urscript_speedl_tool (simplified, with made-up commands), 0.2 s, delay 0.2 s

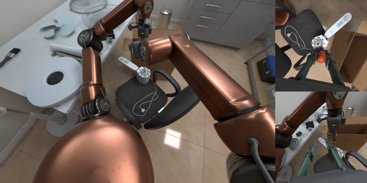R -14 351 444, -25 56 79, 95 0 31, 34. L 39 497 593, 2 100 0, 12 0 99, 27. Camera 1329, 0 90 43, 100 0 0

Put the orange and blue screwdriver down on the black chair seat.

right: speedl(in_tool([0.000, 0.001, -0.001, 0.00, 0.00, 0.00]), a=5)
right: rq_move(191)
left: speedl(in_tool([-0.004, -0.001, -0.094, 0.00, 0.00, 0.00]), a=5)
left: rq_move(255)
